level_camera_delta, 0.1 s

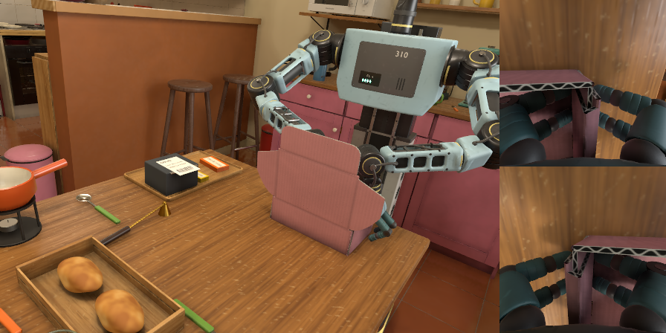R 174 518 951, -7 98 21, 78 18 -60, 20, tips 19 -16 110, 19 20 113, -19 18 110, -19 -17 110. L 366 518 800, 21 98 -2, 77 -18 -61, 20, tips 19 17 109, 19 -20 113, -19 -19 111, -19 17 110. Base. Camera 521, 4 39 92, 100 -10 0

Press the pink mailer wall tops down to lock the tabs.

R499512502501500500496t500500499i500496496m500499501r500501500 L502511500500500500496t500499500i500502498m500503500r500500500 B500500500
